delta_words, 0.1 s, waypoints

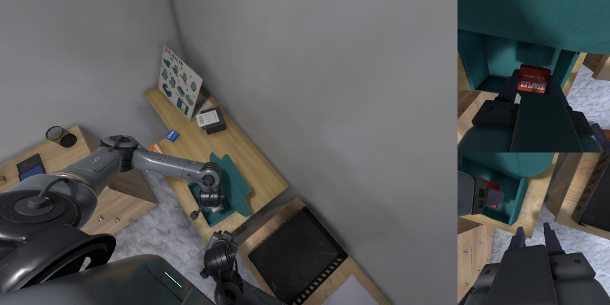R -14 789 -38, 6 97 22, 90 4 -44, 40. L -63 848 99, 0 100 1, 52 1 -85, 57. Base. Head 35 68. Camera 941, 0 93 38, 100 0 0

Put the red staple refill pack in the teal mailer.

R left 1 tipaway 0 L left 1 down 65 tipaway 0 close 2 B500500500 E499500
